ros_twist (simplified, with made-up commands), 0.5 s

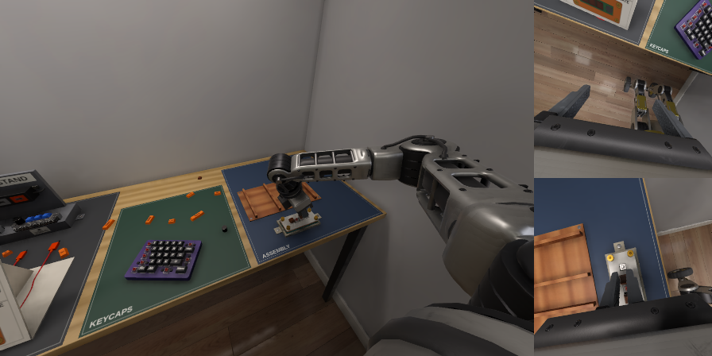R 420 -340 874, -4 -43 -90, -100 10 0, 13. L 297 312 1080, 0 0 -100, 0 -100 0, 110. Base. Head -29 36. Camera 117 -42 1300, 71 -39 -58, -48 -88 0

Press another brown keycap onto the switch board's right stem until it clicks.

right_twist: {linear: {x: 0.000, y: 0.000, z: -0.007}, angular: {x: 0.00, y: 0.00, z: 0.00}}
right_gripper: {position: 0.012}
left_twist: {linear: {x: 0.000, y: 0.000, z: 0.000}, angular: {x: 0.00, y: 0.00, z: 0.00}}
left_gripper: {position: 0.110}
cmd_vel: {linear: {x: 0.000, y: 0.000}, angular: {z: 0.000}}
head: {pan: 0.00, tilt: 0.00}
